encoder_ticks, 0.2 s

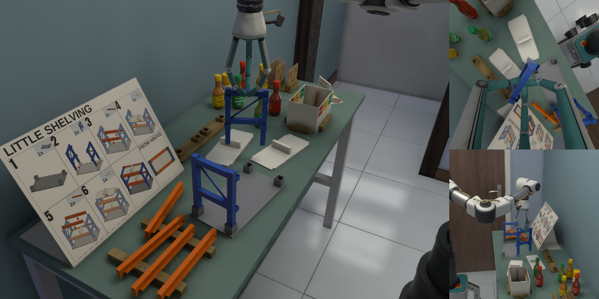R joints 72 46 -61 95 -106 103 108, 547 -199 212, 1 -1 -100, -43 90 -1, 7, tips 0 -16 199, 6 4 197, -5 4 197. Torso joints 309. Base. Camera 126 614 636, 43 -72 -55, -86 -51 0
2864,2569,1349,3132,845,3223,3280,7,0,-16,199,6,4,197,-5,4,197,309,0,0,2048

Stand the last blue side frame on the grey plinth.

2870,2570,1328,3195,867,3231,3485,22,0,15,186,-4,-19,188,3,-18,188,308,0,0,2048
